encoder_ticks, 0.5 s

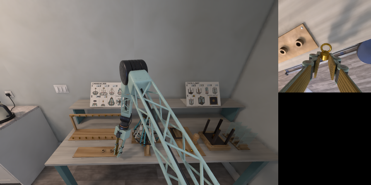R joints -25 56 106 36 38 -154, 598 397 65, -35 24 -90, -56 -83 0, 25. Torso joints 192. Base. Camera 72 209 907, 91 -1 -42, -1 -100 0
1768,2681,3250,2462,2482,297,25,192,0,0,2048

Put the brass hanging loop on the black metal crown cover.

1755,2617,3285,2344,2446,418,20,192,0,0,2048
